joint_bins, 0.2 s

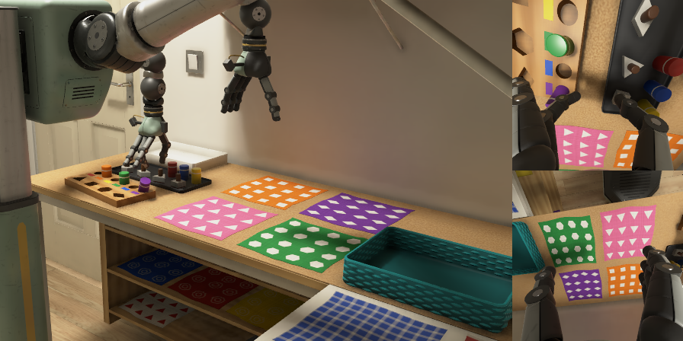R joints 161 64 -145 130 -84 27 54, 380 -363 1110, 0 1 -100, 1 100 1, 126, tips 0 -75 145, 23 74 147, 0 74 147, -23 74 147. L joints 95 24 -113 109 -69 -3 -2, 452 92 876, 0 0 -100, 100 7 0, 51, tips 0 35 145, 23 -99 132, 0 -34 146, -23 -102 130. Torso joints 762. Base. Camera -724 -1275 1373, 75 60 -28, 64 -77 3

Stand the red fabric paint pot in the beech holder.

128 128 128 128 128 128 128 255 128 128 128 128 128 128 128 128 128 128 128 128 128 133 128 110 130 135 113 103 128 128 128 128 128 128 128 128 128 128 128 128 128 128 128 128
